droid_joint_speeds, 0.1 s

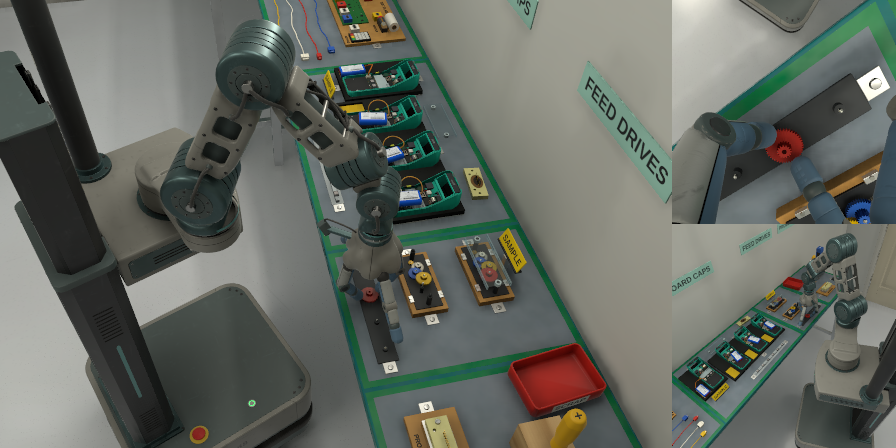R joints 91 -48 17 130 0 33 -30, 275 -367 26, 0 1 -100, 97 -23 0, 25, tips 0 -23 158, 124 0 138, 0 22 158, -124 0 139. Torso joints 562. Base. Camera -207 -929 1021, 39 55 -74, 82 -57 1

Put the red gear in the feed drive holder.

[0.00, 0.00, 0.00, 0.00, 0.00, 0.00, 0.00, 0.85, 0.000, 0.029, 0.001, 0.000, 0.000, 0.000, 0.000, -0.031, -0.003, 0.000, 0.000, 0.000, 0.000, 0.000, 0.000, 0.00]
